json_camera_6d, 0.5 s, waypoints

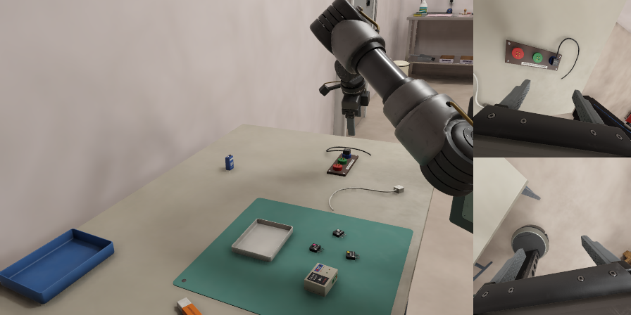R 856 -217 1283, 4 92 38, 90 -20 40, 110. L 372 -111 1344, 22 72 66, 38 -69 62, 83. Base. Camera 576, -4 -92 -38
{"right": {"position": [0.856, -0.217, 1.283], "rotation": [-0.443, -0.325, 0.836, 0.896, -0.202, 0.397], "gripper": 0.110}, "left": {"position": [0.372, -0.111, 1.344], "rotation": [-0.898, -0.112, 0.425, 0.379, -0.689, 0.618], "gripper": 0.083}, "base": [0.000, 0.000, 0.000]}

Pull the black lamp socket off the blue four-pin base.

{"right": {"position": [0.856, -0.217, 1.283], "rotation": [-0.443, -0.325, 0.836, 0.896, -0.202, 0.396], "gripper": 0.110}, "left": {"position": [0.361, -0.097, 1.374], "rotation": [-0.288, -0.685, 0.669, 0.915, -0.404, -0.019], "gripper": 0.074}, "base": [0.000, 0.000, 0.000]}
